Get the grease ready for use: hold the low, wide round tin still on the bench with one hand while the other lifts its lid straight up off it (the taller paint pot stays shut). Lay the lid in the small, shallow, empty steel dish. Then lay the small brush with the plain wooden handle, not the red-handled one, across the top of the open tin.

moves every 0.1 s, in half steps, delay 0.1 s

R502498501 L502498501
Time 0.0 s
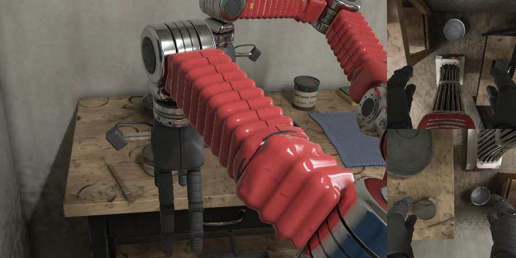C529 R515627508500600500513500401126t518426647i518574647m482574647r482426647e585582548 L495612393500600500487500599126t518574647i518426647m482426647r482574647e535567324

R502496501 L502496501
hold
Re501504498 Le501506502
Re499510496 Le501512502
Re499512496 Le501514504
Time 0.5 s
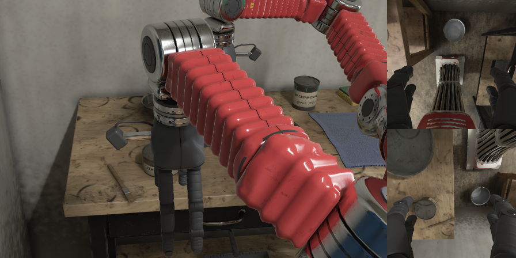C529 R515627508500600500513500401126t518426647i518574647m482574647r482426647e585583547 L495612393500600500487500599126t518574647i518426647m482426647r482574647e535568324

Re501510496 L502494501e501514504
R502494501e500512494 Le501516504
Re500514494 Le502518507
Re500518492 Le502522507
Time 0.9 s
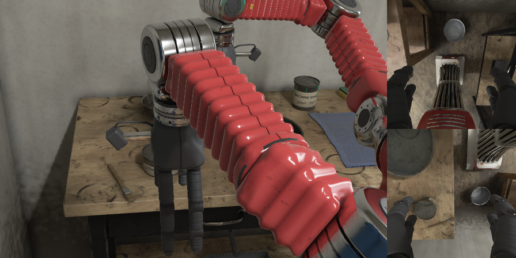C529 R515627508500600500513500401126t518426647i518574647m482574647r482426647e585586546 L495611393500600500487500599126t518574647i518426647m482426647r482574647e535572325

Re500518492 Le502524509
Re501518490 Le502524509
Re501518490 Le502524509
Re499522489 Le501526511
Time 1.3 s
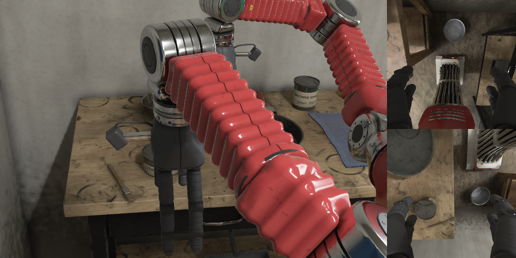C529 R515627508500600500513500401126t518426647i518574647m482574647r482426647e585590544 L495611393500600500487500599126t518574647i518426647m482426647r482574647e536577327

Re499522489 Le501526511
Re499522489 Le501526513
Re499522489 Le501526513
Re497522489 Le501526513
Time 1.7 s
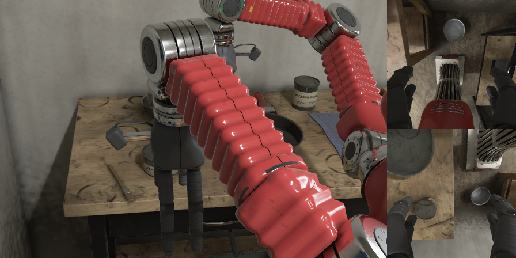C529 R515627508500600500513500401126t518426647i518574647m482574647r482426647e585594542 L495611393500600500487500599126t518574647i518426647m482426647r482574647e536583329

Re497522489 Le501526513
R502498501e497520489 Le501524513
Re499518489 Le501522511
R502498501e498516491 L502498501e499518510
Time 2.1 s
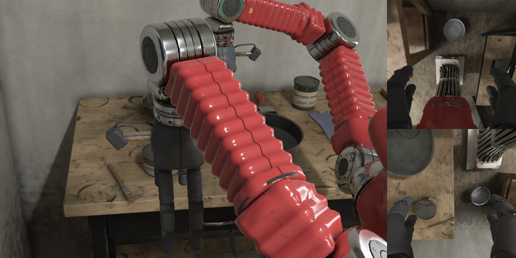C529 R515627508500600500513500401126t518426647i518574647m482574647r482426647e584598539 L495611393500600500487500599126t518574647i518426647m482426647r482574647e536588332

Re496514493 Le500516508
R500500500e497512495 Le500514506
Re497510495 Le501508504
L501500498
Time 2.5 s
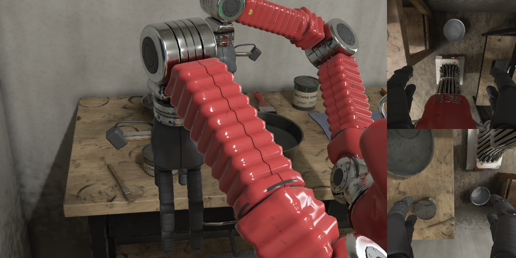C529 R515627508500600500513500401126t518426647i518574647m482574647r482426647e583601538 L495611393500600500487500599126t518574647i518426647m482426647r482574647e536590334

hold
hold
L502498501
L502498501
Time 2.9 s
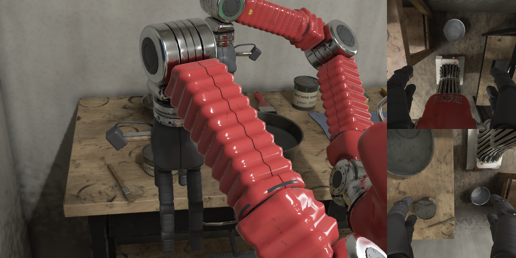C529 R515627508500600500513500401126t518426647i518574647m482574647r482426647e583601538 L495611393500600500487500599126t518574647i518426647m482426647r482574647e536591334

hold
hold
R497504503e503498497 L502508515505506505500e506498493
R488512511e507492491 L504522537510514515500e504500485
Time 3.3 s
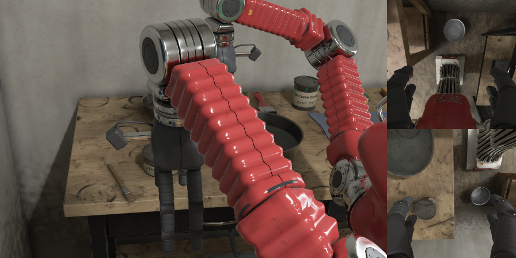C529 R515627508500600500513500401126t518426647i518574647m482574647r482426647e584601538 L495612394500600500487500599126t518574647i518426647m482426647r482574647e537590334

R482518518500498500500e507488490 L506536558516522523500e496508478
R479522521e505486491 L505546576521528529500
R473530523500498500500e503482488 L504556587524530534500
R469534529e497484489 L505558591526532534500
